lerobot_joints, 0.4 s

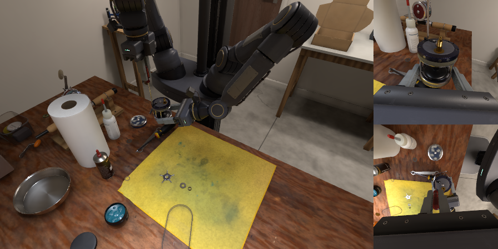R joints -43 38 -3 66 -10 87 -59, 444 66 247, -2 6 -100, -98 -19 0, 11. L joints 42 34 27 125 65 41 27, 412 99 73, 30 -89 -34, -95 -32 0, 69. Torso joints 529. Base. Camera 863 514 594, -60 -41 -69, -56 83 0
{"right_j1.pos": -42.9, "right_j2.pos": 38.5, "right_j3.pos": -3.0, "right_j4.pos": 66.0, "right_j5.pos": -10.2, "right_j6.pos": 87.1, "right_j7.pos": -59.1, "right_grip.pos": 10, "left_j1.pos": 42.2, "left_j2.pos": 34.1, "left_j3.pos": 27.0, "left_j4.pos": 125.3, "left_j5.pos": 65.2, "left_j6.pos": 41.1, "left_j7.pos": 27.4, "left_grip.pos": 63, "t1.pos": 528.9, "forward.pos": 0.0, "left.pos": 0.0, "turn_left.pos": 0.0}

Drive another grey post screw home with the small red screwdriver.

{"right_j1.pos": -37.1, "right_j2.pos": 39.2, "right_j3.pos": 7.5, "right_j4.pos": 65.2, "right_j5.pos": -16.1, "right_j6.pos": 88.3, "right_j7.pos": -110.9, "right_grip.pos": 0, "left_j1.pos": 42.3, "left_j2.pos": 34.0, "left_j3.pos": 27.0, "left_j4.pos": 125.3, "left_j5.pos": 65.2, "left_j6.pos": 41.2, "left_j7.pos": 27.4, "left_grip.pos": 54, "t1.pos": 529.0, "forward.pos": 0.0, "left.pos": 0.0, "turn_left.pos": 0.0}
